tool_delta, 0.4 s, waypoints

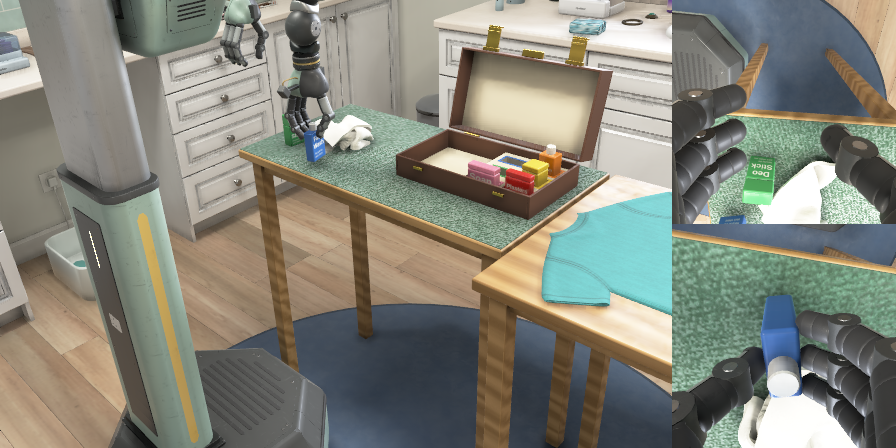R -97 576 1479, 0 100 0, -85 0 53, 18, tips 0 -19 145, 23 16 147, 0 16 147, -23 16 147. L -261 471 1763, -1 100 -1, 72 1 70, 47, tips 0 33 145, 23 -31 147, 0 -32 147, -23 -31 147. Base. Camera 1462, -4 49 87, 100 8 0

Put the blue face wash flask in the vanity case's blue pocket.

R503486420501500500485t500511496i500494498m500496498r500493498 L500500500500500502501t500500500i500500500m500500500r500500500 B500500500
